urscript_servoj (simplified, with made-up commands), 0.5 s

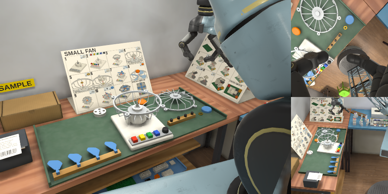R joints -10 43 -47 94 35 59 84, 718 -261 275, 0 0 -100, -67 -74 0, 39, tips 0 -37 161, 30 125 157, 0 26 160, -30 124 158. Torso joints 570. Camera -49 235 566, 84 -29 -46, -32 -95 1
servoj([-0.1702, 0.7469, -0.8174, 1.6324, 0.6187, 1.0349, 1.4695])
rq_move(190)
set_thumb([0.000, -0.037, 0.161])
set_index([0.030, 0.125, 0.157])
set_middle([0.000, 0.026, 0.160])
set_ring([-0.030, 0.124, 0.158])
set_torso([0.570])

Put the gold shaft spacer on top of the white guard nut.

servoj([-0.0444, 0.8807, -0.6942, 1.6402, 0.6996, 0.8744, 1.2252])
rq_move(210)
set_thumb([0.000, -0.029, 0.158])
set_index([0.030, 0.124, 0.157])
set_middle([0.000, 0.022, 0.159])
set_ring([-0.030, 0.124, 0.157])
